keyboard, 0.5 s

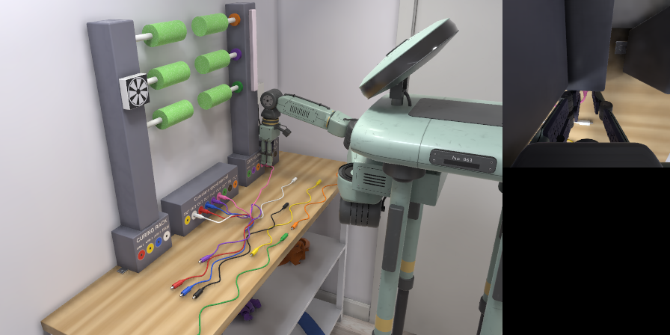R 47 681 1634, -7 100 -1, 47 4 88, 20. Base. Camera 753, -1 40 92, 100 3 0

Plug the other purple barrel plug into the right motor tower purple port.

> d19 r27 s23 q3
